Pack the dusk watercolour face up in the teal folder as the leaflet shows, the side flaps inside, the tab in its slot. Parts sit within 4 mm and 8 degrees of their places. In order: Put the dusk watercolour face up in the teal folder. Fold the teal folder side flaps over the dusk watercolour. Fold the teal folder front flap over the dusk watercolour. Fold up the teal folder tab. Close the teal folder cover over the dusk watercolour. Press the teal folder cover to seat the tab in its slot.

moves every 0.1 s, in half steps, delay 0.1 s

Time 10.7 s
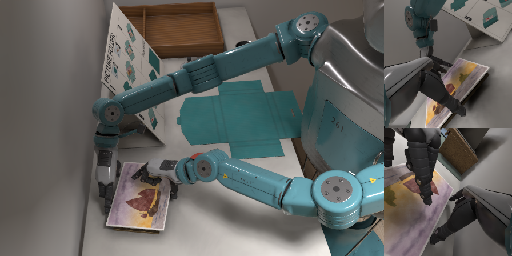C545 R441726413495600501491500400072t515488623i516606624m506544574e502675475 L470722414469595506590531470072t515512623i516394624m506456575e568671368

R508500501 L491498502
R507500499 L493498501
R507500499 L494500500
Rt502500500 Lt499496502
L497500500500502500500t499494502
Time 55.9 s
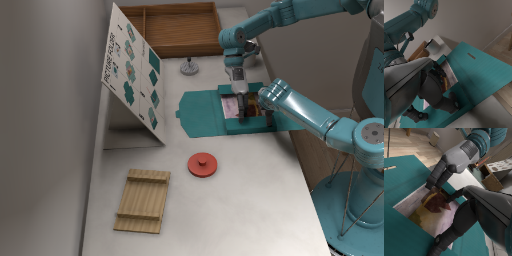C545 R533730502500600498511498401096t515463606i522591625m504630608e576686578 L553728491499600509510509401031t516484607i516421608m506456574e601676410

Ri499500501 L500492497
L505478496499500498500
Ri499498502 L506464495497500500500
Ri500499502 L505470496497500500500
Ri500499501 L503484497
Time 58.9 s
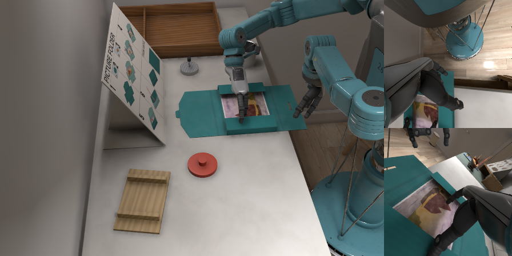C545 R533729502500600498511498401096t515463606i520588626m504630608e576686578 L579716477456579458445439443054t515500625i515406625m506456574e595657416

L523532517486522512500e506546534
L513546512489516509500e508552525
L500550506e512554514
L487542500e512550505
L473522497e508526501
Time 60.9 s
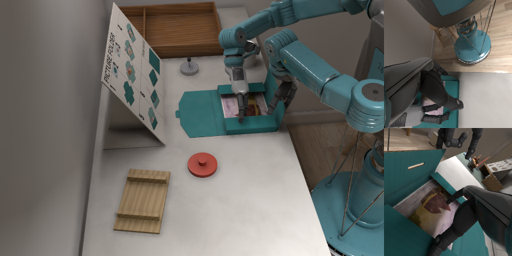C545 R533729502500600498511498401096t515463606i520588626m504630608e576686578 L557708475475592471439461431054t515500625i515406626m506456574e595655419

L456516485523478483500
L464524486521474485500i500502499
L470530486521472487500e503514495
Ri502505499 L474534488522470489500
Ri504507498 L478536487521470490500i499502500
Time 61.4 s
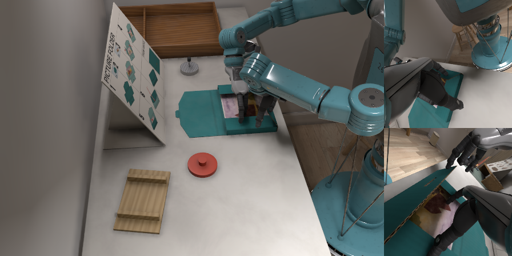C545 R533729502500600498511498401096t515463606i520588626m504630608e576686578 L548713472494599488453487413054t515500625i516406625m506456574e595660421

Ri505509498 L485540489519468492500
Ri504507499 L492540491516468494500i498501501
Ri499500500 L500538494515468495500
Ri497495501 L502534496513472497500
L502530496514480498500i499500500
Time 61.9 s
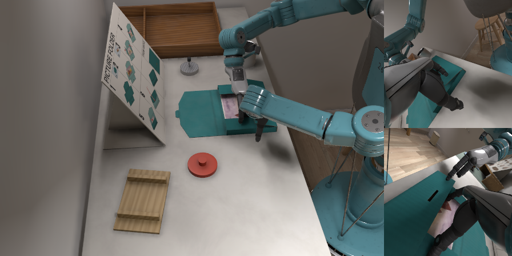C545 R533730502500600498511498401096t515463606i524596624m504630608e576686578 L546722470501600505479505402054t515500625i515407626m506456574e598669413

Ri498496501 L500524497511488498500
Ri498495501 L502518499509496498500
Ri498492502 L500512500506500500500i500499500
Ri498490502 L500510500503500500500
Ri498489501
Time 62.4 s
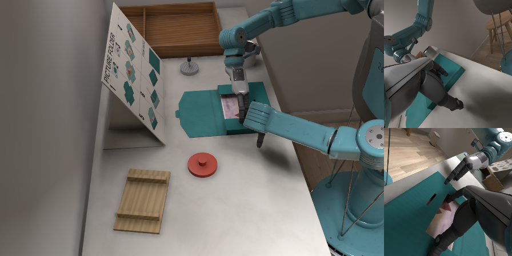C545 R533729502500600498511498401096t515463606i521592626m504629608e576686578 L546726470502599514486515402054t515500625i514406626m506456574e601675408

Ri499490500
Ri500492499 Li501500499
Ri502496499
R498506504i503501498
R501486504i504505499
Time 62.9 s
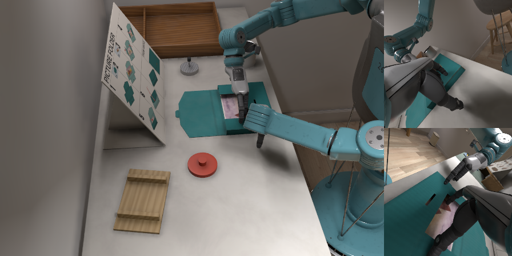C545 R533729502500600498511498401096t515463606i521586625m504629609e576686578 L546727470502599515487515402055t515500625i515405625m506456574e601675408

R501462504i504509499
R500446500i500506500 Li500500501
R500446500i498501501
R500464500i497497501
hold
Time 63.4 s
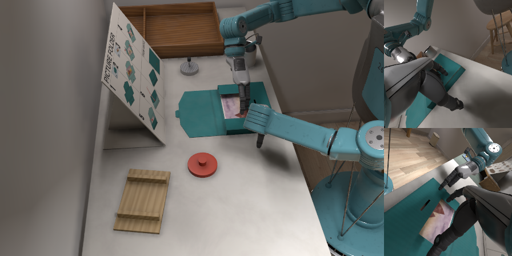C545 R533719502500600498511498401096t515463606i522593625m504629609e574683579 L546727470502599515487515402055t515500625i515406625m506456574e601675408

hold
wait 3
Rt500502502i499502500m500494503
Rt502508508i498507501m500466507
Rt502515513i496511500m501431492
Rt498520513i495511498m502428469
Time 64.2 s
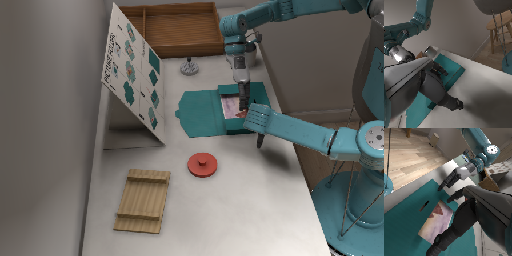C545 R533718502500600498511498401096t516468611i520597626m504607615e574682579 L546727470502599515487515402055t515500625i515406625m506456574e601675408

Rt500517509m502453463
Rt501510505i498503499
Rt500505502 Li500501500
Rm500498495
R496500501500502500500t499503501i500497501
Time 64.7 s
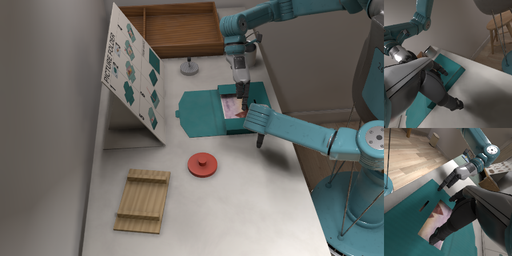C545 R533718502500600498511498401072t516487623i515604624m506544578e574682579 L546727470502599515487515402055t515500625i515406625m506456574e601675408

R480498501500514500500t500508501i500490501
R464494502502530499500t500513501i500488501
R456492501502538499500t500512500i500489496
R453492501502538499500t500510497i500489490
R452492502502538499500t500510491i501488483
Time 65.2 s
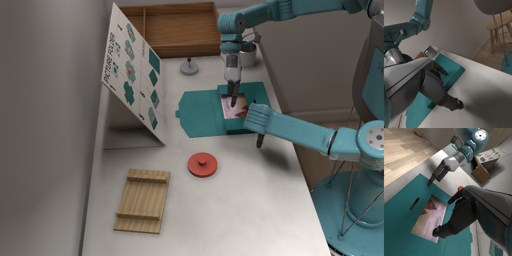C545 R526717503501600499489499401050t516502624i515589623m506543575e573681578 L546727470502599515487515402054t515500625i515406625m506456574e601675408

R453492504503538500500t500512483i500495491
R453492504503538500500i500497493
R453492501503538500500t499506499i500494496m500500499
R453494501502538499500t499497503i500499498
R453494504502538499500t500501499i500500501
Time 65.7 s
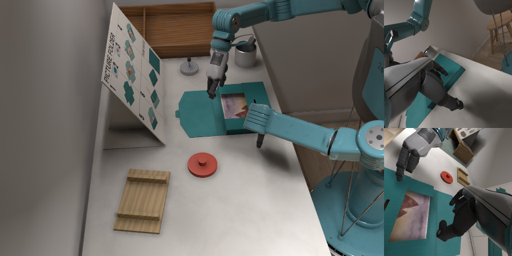C545 R513715503502600501455502411029t516516611i516576608m506544574e571680575 L546727470502599515487515402054t515500625i515406625m506456574e601675408

R453492504503538500500t500500495i500502500
R454492502503538500500
R456496501503538500500t500500498
R456500501503538500500
R458504497503538500500
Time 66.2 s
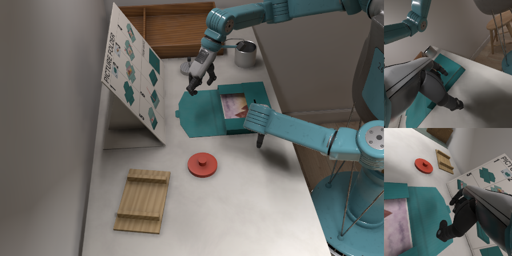C545 R501713504504600502427504432031t516515608i516578608m506544574e567679569 L546727470502599515487515402054t515500625i515406625m506456574e601675408

R458510494502538499500
R461518491502538499500
R464528489502538499500
R469536485502538499500
R470544481502538499500e490504451
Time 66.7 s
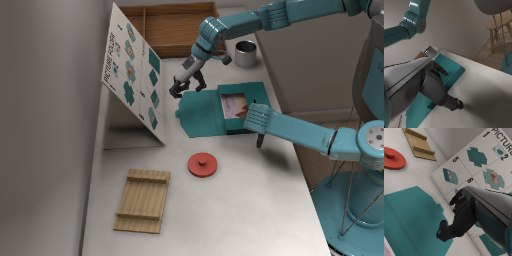C545 R491718501507600502408507462030t516515607i516578608m506544574e564679559 L546727470502599515487515402055t515500625i515406625m506456574e601675408

R472550479502538499500
R475550480502536499500
R483542486502524499500
R495534494
R500528500 L503506503
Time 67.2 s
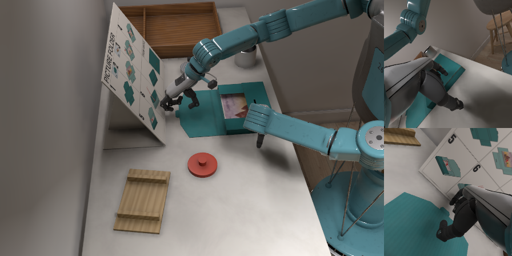C545 R485729497509600501401509490030t516515607i516578608m506544574e562680545 L546727470502599515487515402055t515500625i515405625m506456574e601675408

R500522500 L503508503
R500516500 Li500501501
R500512500 L501510502
R498510501
L503512503
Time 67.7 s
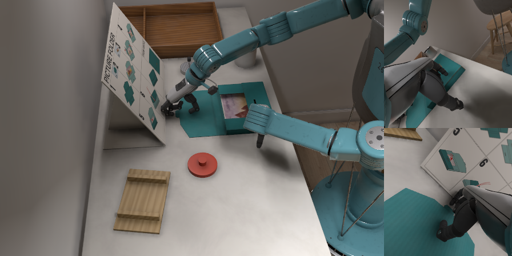C545 R485734497509600501401509489030t516515607i516578608m506544574e563682544 L546727470502599516487516402055t515500625i515406626m506456574e601675408

hold
Li500501500
Ri499501500
hold
R501504502 Li500501500
R505504503i499502501
R510502505
R512502505500502500500 Li500502500
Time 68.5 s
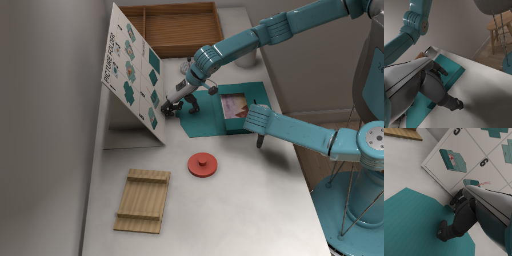C545 R485734497508600501401508489031t516515607i516579607m506544574e563683544 L546727470502599516487516402055t515500625i515405626m506456574e601676408

R511502504
R507502502i500499500
R504504502
hold
Ri500497500
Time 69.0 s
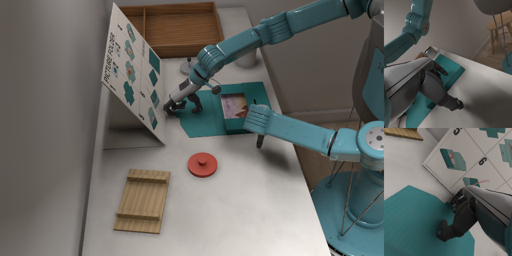C545 R488734497508600501401508490032t516515607i515581608m506544574e564684547 L546727470502599516487516402055t515500625i515405625m506456574e601676408

R501502502i500496500
R501500502i500495500 Li501502500
R501496502i501495499
R503492500i501494499
R502488499
R502488499i501493499
R502488499
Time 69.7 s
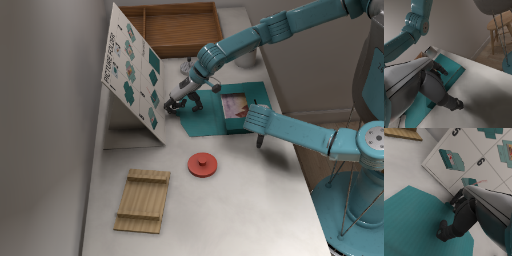C545 R488733498508600501401508490032t516515607i516581608m506544574e564684548 L546727470502599516487516402055t515500625i516405625m506456574e601676408

R500490497i501493498 Li499503501
R495494497501500492500 Li499504501
R488498495501500486500
R485504495501498483500
R489510496501498486500
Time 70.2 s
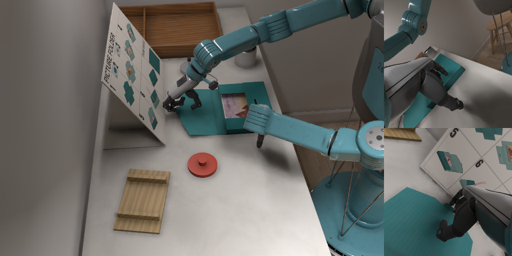C545 R487731498513599502401514491029t516515607i516576607m506544574e562681544 L546727470502599516487516402055t515500625i515405625m506456574e601676408

R494514500501500492500i500502501
R497512500i499504501 Li499504501
R499508498i499504501
hold
R500502500i500502500
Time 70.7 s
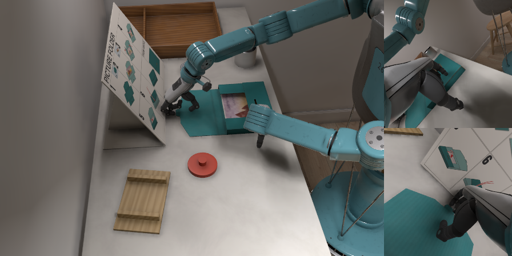C545 R486733497520598502403521490030t516515607i516577607m506544574e561678538 L547727470502599516487516402055t515500625i515405625m506456574e601676408

hold
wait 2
Li500504501
R497502500
R496502501
Li500504500
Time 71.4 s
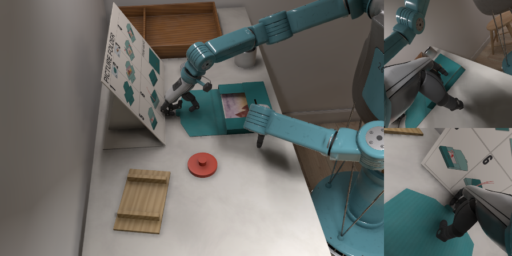C545 R486733497520598502403520490031t516515607i516578607m506544574e561678538 L547727470502599516487516402055t515500625i515406626m506456574e601676408

hold
hold
hold
R505504503
R511504506
R511502506
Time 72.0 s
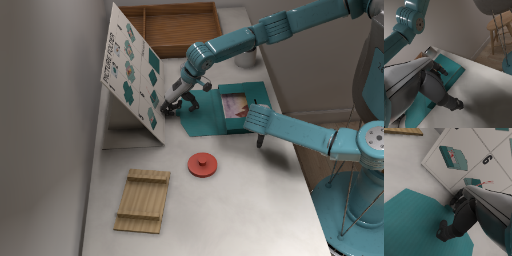C545 R486733497520598502403520490031t516515607i516579607m506544574e561679539 L547727470502599516487516402055t515500625i515405625m506456574e601676408

R508502503i499500501 Li500505501
R506502500
R503502500500502497500 Li499505501
R503500500500502494500i500498500
R504496502501500492500i500497500
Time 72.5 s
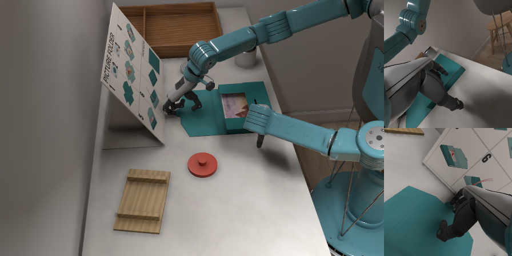C545 R488733498520598502403520491032t516515607i515581608m506544574e562680541 L547727470502599516487516402055t515500625i515406625m506456574e601676408

R504492502501500489500
R504490499500500487500i500495499
R509492498500500494500i501494499
R513498500501500504500i501493498
R520506501500500513500i501491498
